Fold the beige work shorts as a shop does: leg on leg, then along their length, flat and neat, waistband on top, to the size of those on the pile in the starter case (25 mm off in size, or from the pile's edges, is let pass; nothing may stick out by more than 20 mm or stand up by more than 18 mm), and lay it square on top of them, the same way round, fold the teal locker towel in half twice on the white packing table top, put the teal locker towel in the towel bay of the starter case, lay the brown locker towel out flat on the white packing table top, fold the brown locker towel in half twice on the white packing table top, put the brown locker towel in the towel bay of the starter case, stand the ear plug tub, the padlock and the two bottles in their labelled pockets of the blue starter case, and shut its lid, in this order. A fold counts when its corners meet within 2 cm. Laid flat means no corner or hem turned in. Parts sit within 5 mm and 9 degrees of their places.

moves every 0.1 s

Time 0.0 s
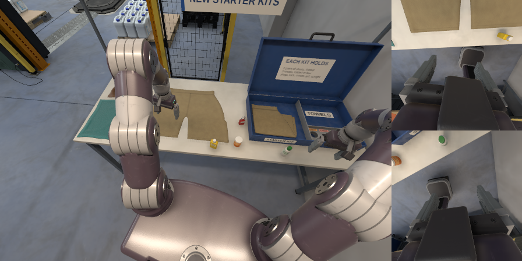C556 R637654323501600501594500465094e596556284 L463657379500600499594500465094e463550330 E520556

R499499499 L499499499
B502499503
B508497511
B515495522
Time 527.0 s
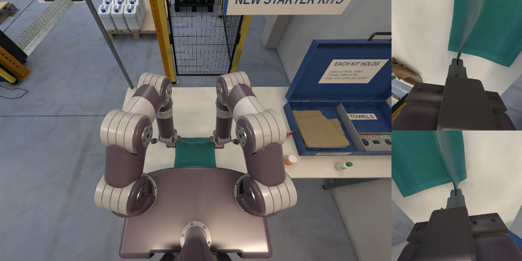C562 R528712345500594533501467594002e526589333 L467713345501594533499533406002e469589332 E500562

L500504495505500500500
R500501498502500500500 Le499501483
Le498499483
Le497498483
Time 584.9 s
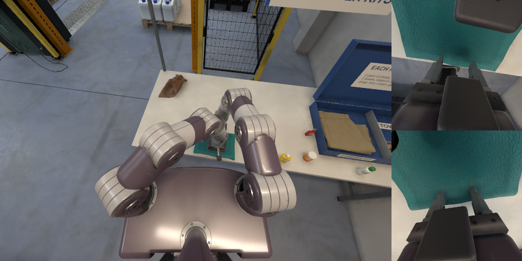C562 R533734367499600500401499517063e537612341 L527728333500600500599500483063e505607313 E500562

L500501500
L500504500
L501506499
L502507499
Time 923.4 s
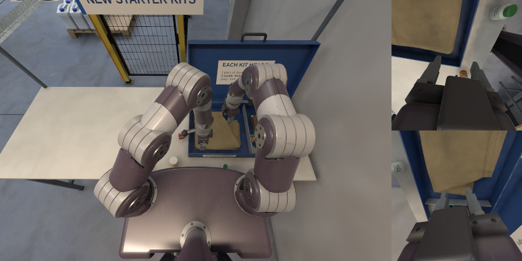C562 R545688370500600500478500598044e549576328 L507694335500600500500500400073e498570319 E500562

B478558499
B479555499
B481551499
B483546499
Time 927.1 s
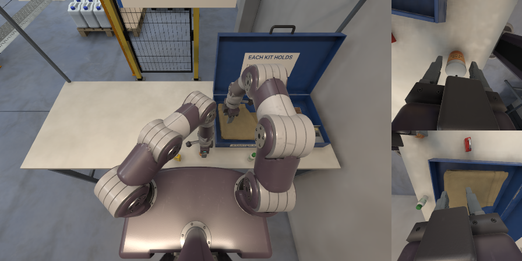C562 R544688370500600500478500598044e545576327 L510726334500600500499500400067e501599323 E500562

hold
L499499499500500500495
hold
L499499499501500500495
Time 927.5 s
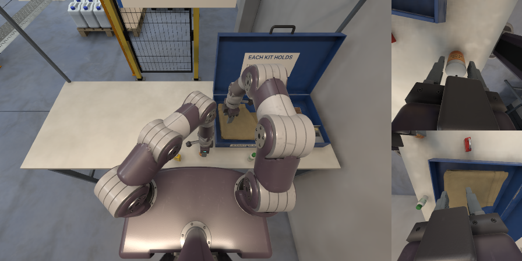C562 R544688370500600500478500598044e545576327 L510726334500600500499500400052e501599323 E500562

hold
L500499499500500500495
hold
L499499500500500500495
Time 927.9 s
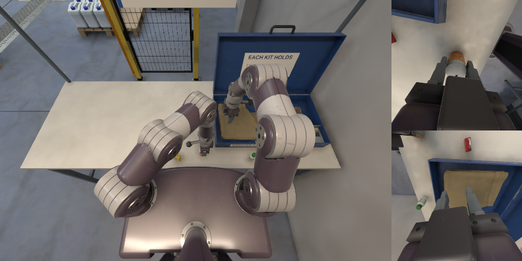C562 R544688370500600500478500598044e545576327 L510726334500600500499500400046e501599323 E500562

hold
hold
hold
L499499498500500499495
hold
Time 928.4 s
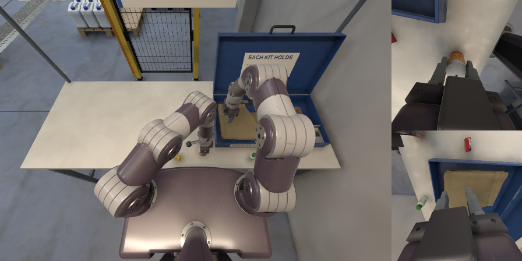C562 R544688370500600500478500598044e545576327 L510726334500600500499500400045e501599323 E500562

L499499499500500500500
hold
hold
hold
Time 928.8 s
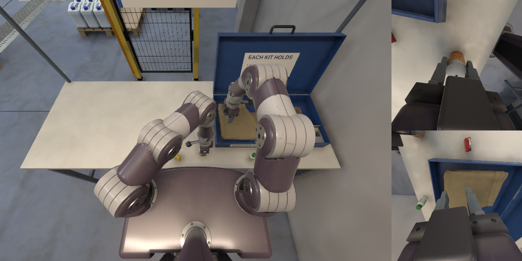C562 R544688370500600500478500598044e545576327 L510726334500600500499500400045e501599323 E500562

R496499501 L500493500
R493500503 L499485500
R492501504500501500500 L498480499
R490501504 L498479498
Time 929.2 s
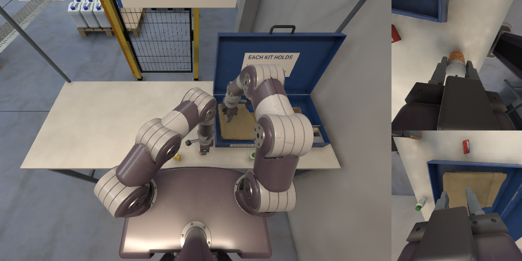C562 R542688372500600500478500598044e543577328 L510720334500600500499500400045e500594322 E500562

R489501504 L498478498
R488502504 L497478499
R486503504 L493478501
R485504504 L488477502
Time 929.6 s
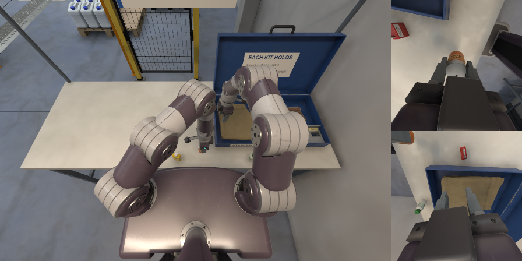C562 R537690374500600500479500598044e540579329 L509711334500600500499500400045e498585321 E500562

R485504504 L481477504
R484505504 L475478505
R484506504 L471480506
R485507502 L469483507
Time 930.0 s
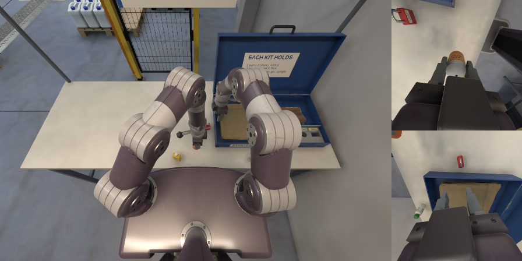C562 R531692376500600500479500598044e537583331 L499701337501600500499500400045e490575323 E500562

R486506502 L469487506
R487506502 L471490504
R488508502 L472492504
R489509501 L472493504
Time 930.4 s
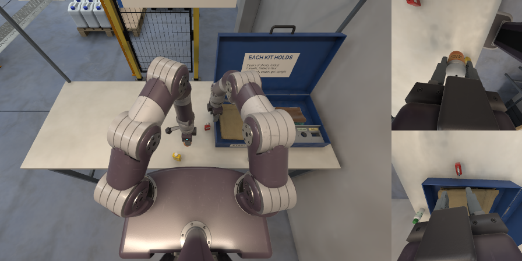C562 R525696378500600500479500598044e533587332 L487697339501600500499500400045e480570326 E500562

R489509501 L474494504
R490508501 L474495502
R491508500 L476496502
R493508500 L478497502
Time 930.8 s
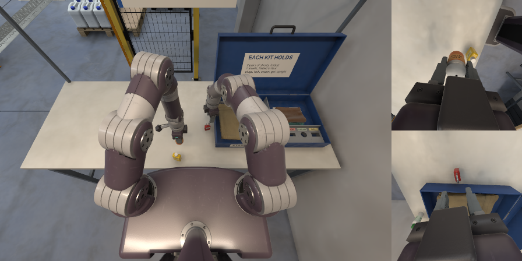C562 R521700378500600500479500598044e531591333 L476694341501600500499500400045e471568327 E500562

R494507500 L481498501
R495506499 L484499501
L491499500
L497499499
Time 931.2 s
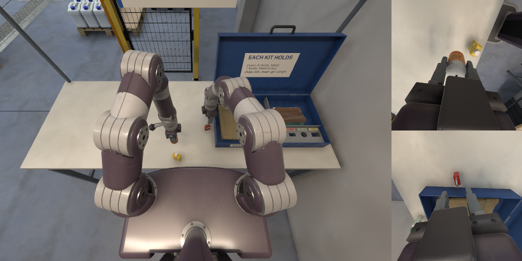C562 R519703378500600500479500598044e530593333 L469694342501600500499500400045e466568328 E500562

R500499499
hold
hold
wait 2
L501499499
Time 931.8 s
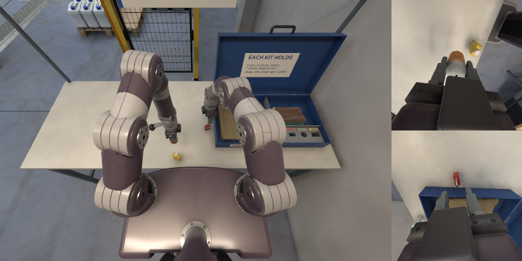C562 R519703379500600500479500598044e529593333 L469694342500600500499500400045e466568328 E500562

hold
hold
hold
R499503499
R498508499500499500496
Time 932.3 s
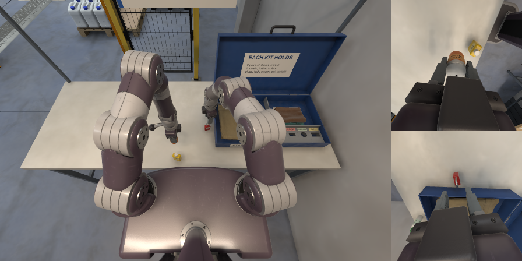C562 R518704379500600500479500598044e529594333 L469694342500600500499500400045e466568328 E500562

R496511499
R496513499
R497515499500499500500
R498517499
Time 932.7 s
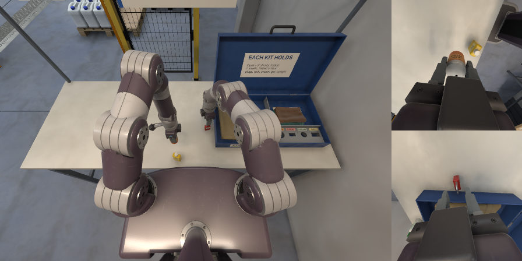C562 R517710379500600499477500597040e528600334 L469694342500600500499500400045e466568328 E500562

R499518498501499500500
R500518499501500500497
R500517499
R500517499
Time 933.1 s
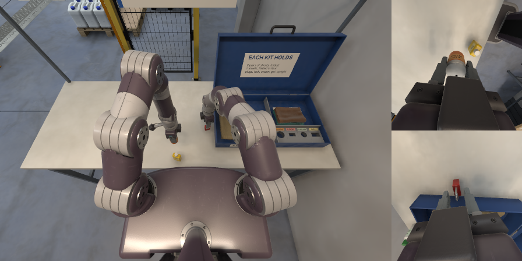C562 R517717378500600500477500597037e528607335 L469694342500600500499500400045e466568328 E500562

R500516499
R501515499
R500512499
R500509499
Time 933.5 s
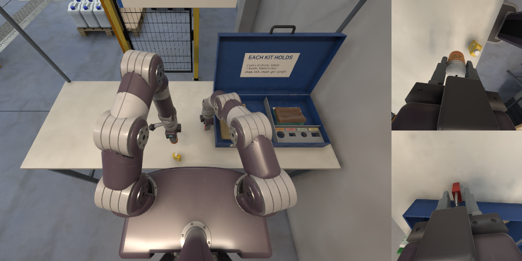C562 R517725378500600500477500597037e528614335 L469694342500600500499500400045e466568328 E500562

R500505499
hold
hold
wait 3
R501499499
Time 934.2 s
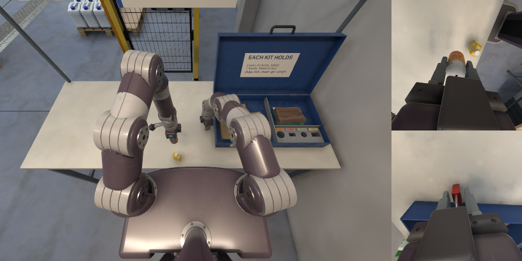C562 R517727378500600500477500597037e528616335 L469694342500600500499500400045e466568328 E500562

hold
hold
hold
R500499499500500500492
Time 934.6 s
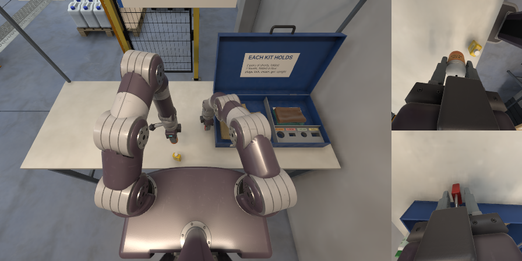C562 R517727378500600500477500597034e528616335 L469694342500600500499500400045e466568328 E500562

hold
R500499499500500500492
hold
R500499499500500500492
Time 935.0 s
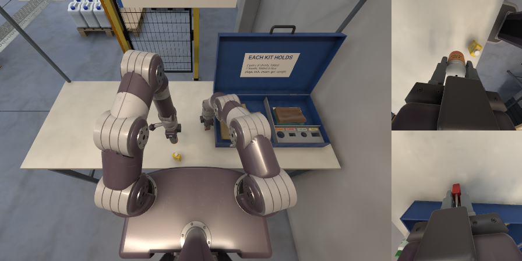C562 R517727378500600500477500597020e528616335 L469694342500600500499500400045e466568328 E500562

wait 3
R500499499500500500492
hold
hold
R500495499
R500491499
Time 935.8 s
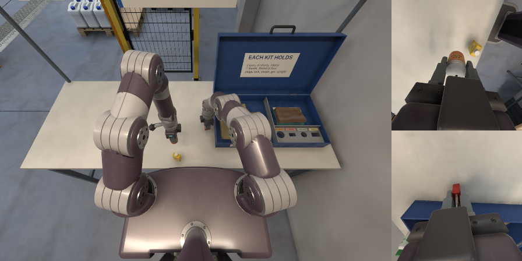C562 R517725378500600500477500597019e528615335 L469694342500600500499500400045e466568328 E500562

R500489499
R500487499
R501485499
R501484499
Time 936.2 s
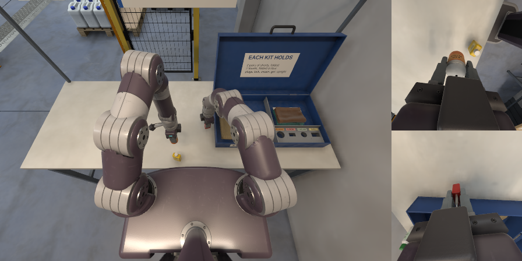C562 R517720378500600500477500597019e528610335 L469694342500600500499500400045e466568328 E500562

R500482499
R500481499
R500478498500501500500 L501499499
R501475497500502500500 L502499499
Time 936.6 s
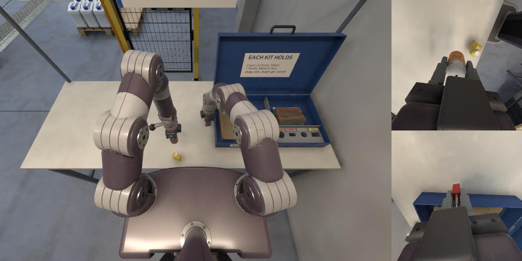C562 R517711378500600500478500598019e528602334 L470694342500600500499500400045e466568328 E500562

R503473496500503500500 L503499499
R504473495500504500500 L504499499
R504476494499503500500 L505499499
R505480492499503499500 L506499499
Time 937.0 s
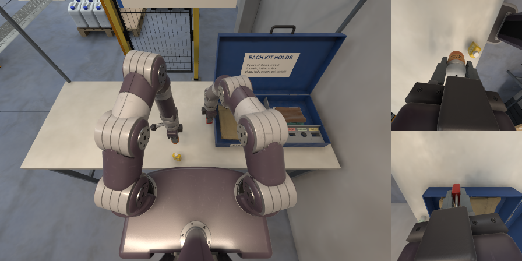C562 R519701376500600500483500598019e529591332 L471694342500600500499500400045e468568328 E500562

R508485489500504499500 L508499500
R511490486500504500500 L511499500
R515492482499504500500 L515500500
R519492477499505500500 L518500500
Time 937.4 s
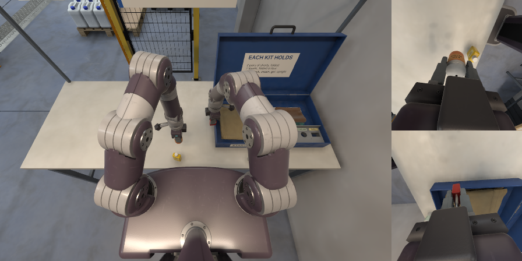C562 R524696370500600500489500599019e532584329 L477694342500600500499500400045e471568327 E500562

R522493473500505500500 L520501500
R524495471500504500500 L521501500
R525496469499504500500 L523500500
R525496469499503499500 L523500500
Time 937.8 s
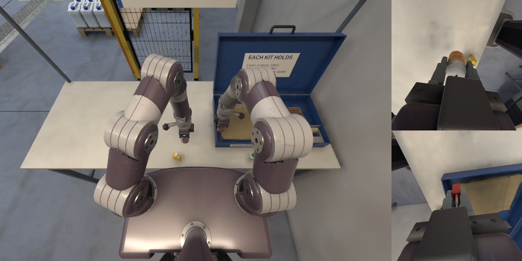C562 R535695357499600500496500600019e538577325 L486695343500600500499500400045e478570326 E500562

R524496471500503499500 L522501501
R523497472500503500500 L520501501501499500500
R520499474499503500500 L518501500
R517499478 L515500500500500499500
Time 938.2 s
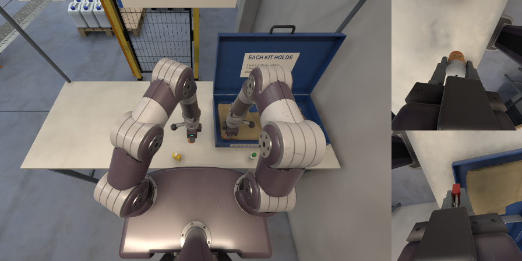C562 R544694346499600500500500600019e544572321 L495696343499600500500500400045e484571325 E500562

R510499487500501499500 L508500500
L502499499
L499499499
hold
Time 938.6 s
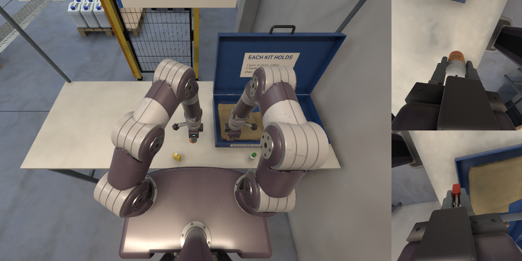C562 R546694344500600500501500600019e546571320 L496696344500600500499500400045e485572324 E500562

hold
hold
hold
L499499499
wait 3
B500498500
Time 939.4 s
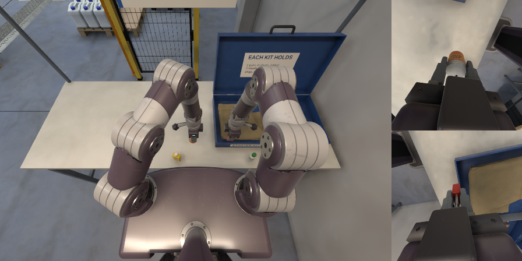C562 R546694344500600500501500600019e546571320 L496696344500600500499500400045e485572324 E500562

B501493500
B502486500
B503478500
B504471500
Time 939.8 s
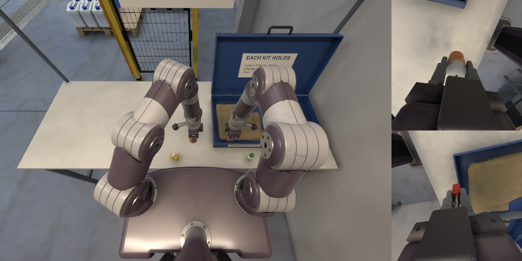C562 R547694344501600500501500600019e547571320 L497696344501600500499500400045e487572325 E500562

L503499499500500501500 B505464500
B506458500
B507452500
B508446499
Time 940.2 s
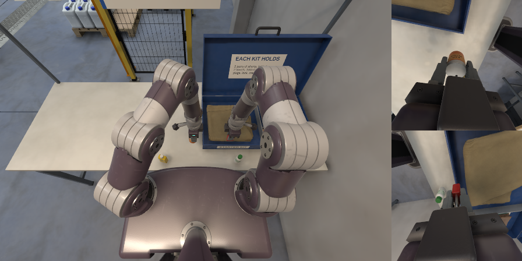C562 R546694344500600500501500600019e546571320 L496696344500600500499500400045e486572324 E500562

B508442499
B508438500
B509435500
B510433500
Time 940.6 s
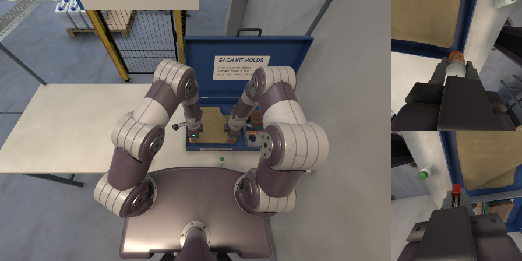C562 R546694344500600500501500600019e546571320 L496696344500600500499500400045e486572324 E500562

B510432500
B510431499
B509431499
B509433500
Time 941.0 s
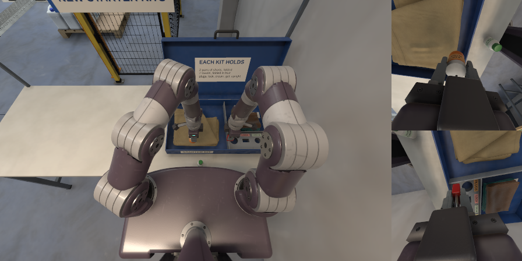C562 R546694344500600500501500600019e545571319 L496696343500600500499500400045e485572324 E500562

B509434500
B509437500
B508441500
B508446499
